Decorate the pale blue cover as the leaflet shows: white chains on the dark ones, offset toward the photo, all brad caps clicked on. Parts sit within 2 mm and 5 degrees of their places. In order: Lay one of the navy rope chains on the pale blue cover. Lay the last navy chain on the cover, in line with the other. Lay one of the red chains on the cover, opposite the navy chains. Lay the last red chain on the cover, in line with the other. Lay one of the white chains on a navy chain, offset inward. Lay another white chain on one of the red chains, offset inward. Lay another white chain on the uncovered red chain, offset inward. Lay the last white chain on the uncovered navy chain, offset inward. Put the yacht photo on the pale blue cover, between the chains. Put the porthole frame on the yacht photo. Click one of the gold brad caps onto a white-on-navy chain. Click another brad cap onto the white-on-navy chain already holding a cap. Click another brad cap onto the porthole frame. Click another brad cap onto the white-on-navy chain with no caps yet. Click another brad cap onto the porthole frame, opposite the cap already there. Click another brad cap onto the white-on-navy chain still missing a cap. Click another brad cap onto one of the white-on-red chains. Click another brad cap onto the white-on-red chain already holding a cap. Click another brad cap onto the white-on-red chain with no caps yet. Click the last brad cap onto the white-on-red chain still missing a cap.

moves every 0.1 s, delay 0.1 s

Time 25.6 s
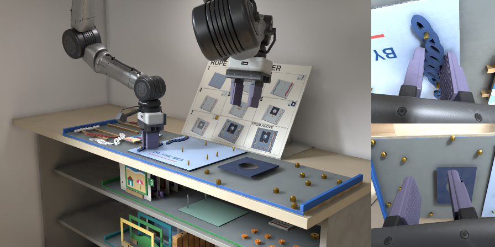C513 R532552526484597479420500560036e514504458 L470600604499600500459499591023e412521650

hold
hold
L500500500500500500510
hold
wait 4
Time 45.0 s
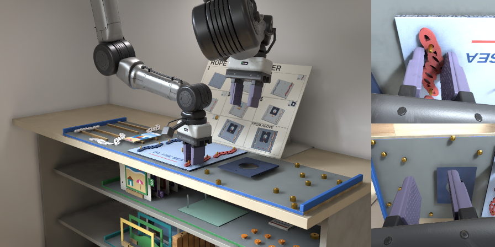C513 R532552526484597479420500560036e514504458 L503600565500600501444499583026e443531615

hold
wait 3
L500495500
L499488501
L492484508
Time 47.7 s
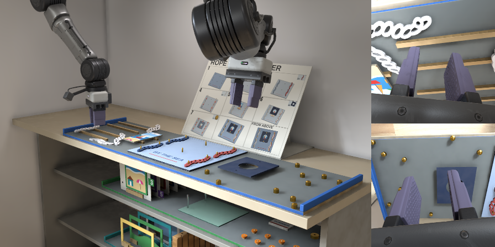C513 R532552526484597479420500560036e514504458 L421589643500600500457500590034e378481674

L458497539500502500500
L469498529
L481499518500501500500
L493500507
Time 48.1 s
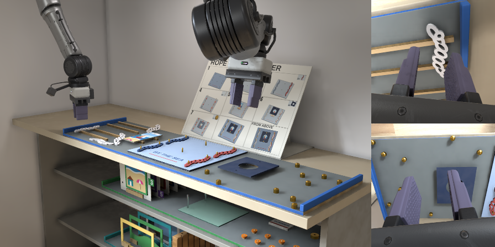C513 R532552526484597479420500560036e514504458 L404588659500600500460500592034e373468677

L498500502
hold
hold
L503502501
L507506502
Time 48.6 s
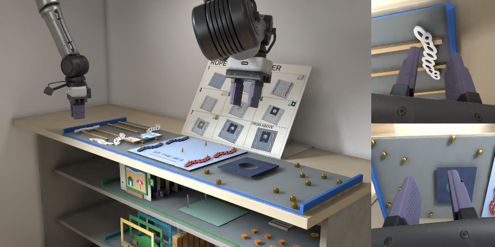C513 R532552526484597479420500560036e514504458 L402588661500600500460500592034e373467677

L513511505
L517515507
L515515506
L509514504
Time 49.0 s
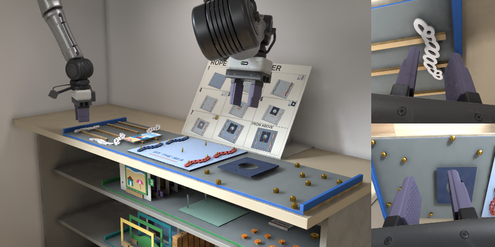C513 R532552526484597479420500560036e514504458 L407592663500600500460500592034e376472677

L503513502
L501513501
L500510500
L500506499
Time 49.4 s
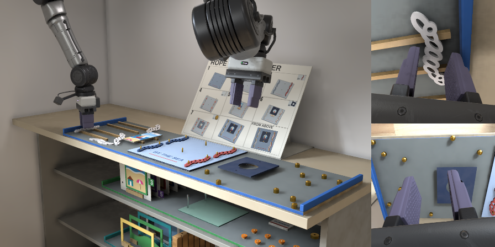C513 R532552526484597479420500560036e514504458 L409598664500600500460500592034e378477676

L500503500
L500501500
hold
L500500500500500501466
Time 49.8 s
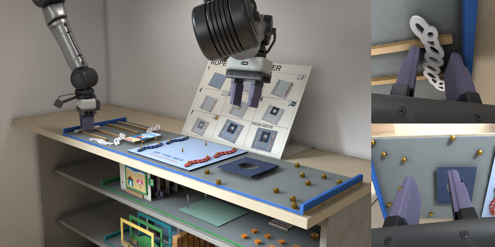C513 R532552526484597479420500560036e514504458 L409600664500600500460500592034e379478676

L500500500
hold
hold
hold
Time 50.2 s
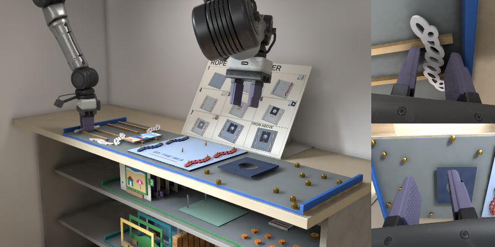C513 R532552526484597479420500560036e514504458 L409600664499600500460500592029e379479676

hold
hold
hold
L500493500
L502486498e498489505
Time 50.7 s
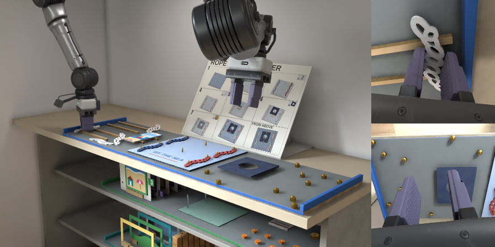C513 R532552526484597479420500560036e514504458 L409599664499600500460500592023e379479676

L512484489
L524487478
L537492463
L545497456
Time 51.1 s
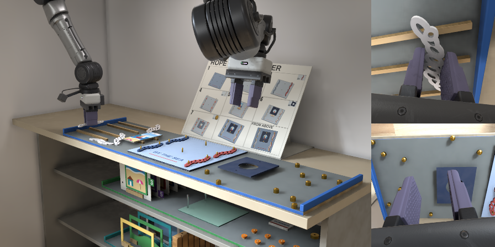C513 R532552526484597479420500560036e514504458 L416594658499600500460500592023e379476677

L550500452
L551501452e523539488
L550500452e527540487
L550500452e530541483
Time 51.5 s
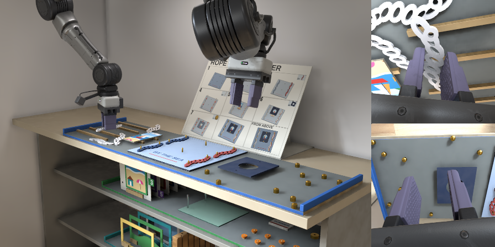C513 R532552526484597479420500560036e514504458 L435593638499600500460500592023e385490673

L550500452e532542479
L550500452e535541476
L549500453e538539473
L546501456e538535472
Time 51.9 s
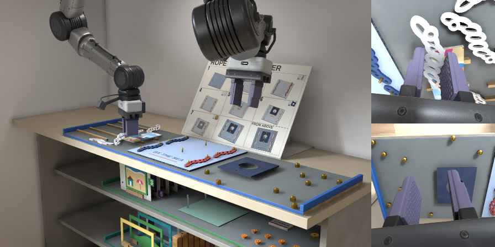C513 R532552526484597479420500560036e514505458 L456593618499600500460500592023e398506664

L535504466e531526476
L522506480
L509505492
hold
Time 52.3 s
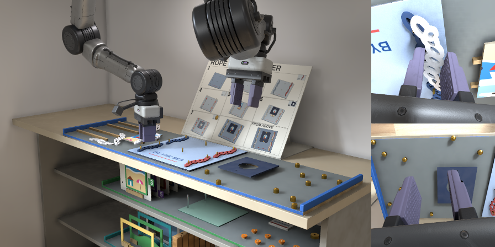C513 R532552526484597479420500560036e514504458 L468595606499600500460500592023e410517655

hold
hold
L500500499
L501500498
L503501497
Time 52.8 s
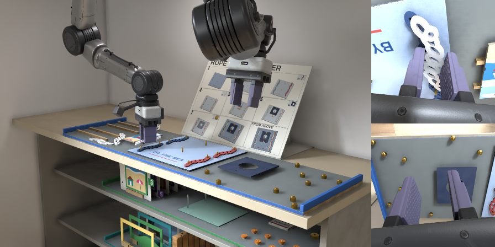C513 R532552526484597479420500560036e514504458 L469595605499600500460500592023e411518654

L504501496
L504501496501499500500
L504501496
L503502497
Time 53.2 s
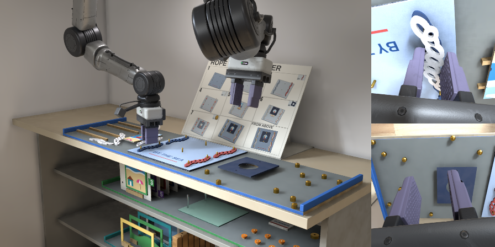C513 R532552526484597479420500560036e514504458 L470596604499600501460499591023e412519653

L502504498
L501505499
L501505499
L500505500
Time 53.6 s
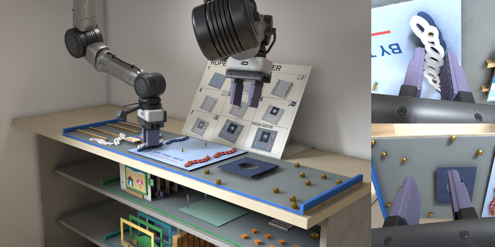C513 R532552526484597479420500560036e514504458 L471597603499600501460499591023e413520651

L500505500
L499504500
hold
hold
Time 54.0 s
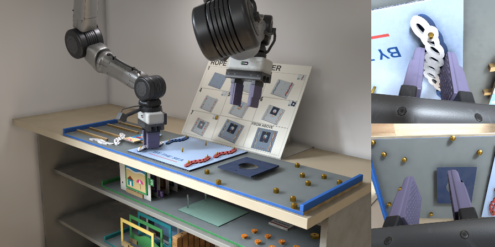C513 R532552526484597479420500560036e514504458 L471599603499600501460499591023e413521651

hold
L500500500500500501510
hold
hold
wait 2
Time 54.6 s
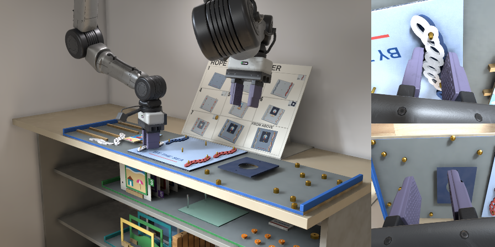C513 R532552526484597479420500560036e514504458 L471599603499600501460499591030e414521651

hold
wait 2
L500493500500501500500
L499486502499503500500
L493484511499514500500
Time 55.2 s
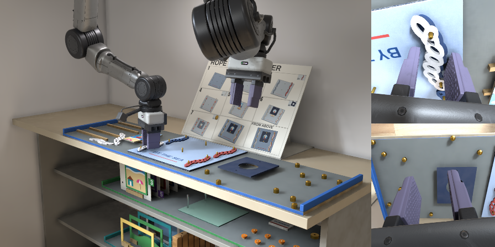C513 R532552526484597479420500560036e514504458 L471598603499600501460499592033e414520651

L486486521499526501500e498481531
L479489530499539502500e499474541
L475493535498547502500e499470543
L472496538498551503500e499468541
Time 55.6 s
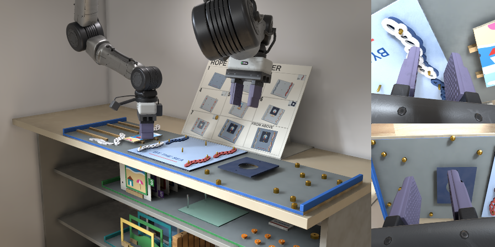C513 R532552526484597479420500560036e514504458 L466592610498600500492500600033e413514662

L472496539499552503500e499467537
L473495540500552503500e499467533
L473495539500552503500e498467529
L473496539501551504500e498468525
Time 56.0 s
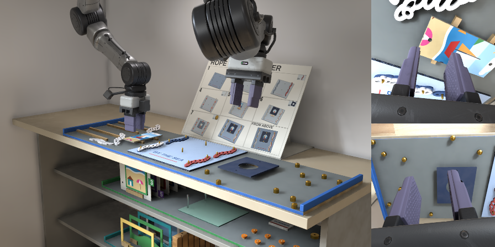C513 R532552526484597479420500560036e514504458 L455590626494600502561502579033e412500677

L474496537501548503500e497471521
L481497527501536502500
L488498517501523502500
L496499507501511501500
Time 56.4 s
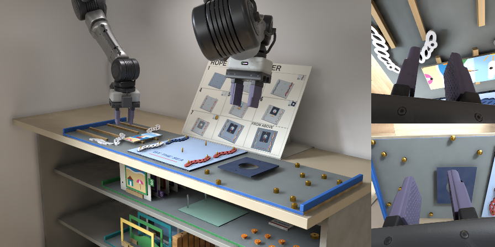C513 R532552526484597479420500560036e514504458 L445589641493600507596505526033e411489686

L499500502
hold
hold
L500505498
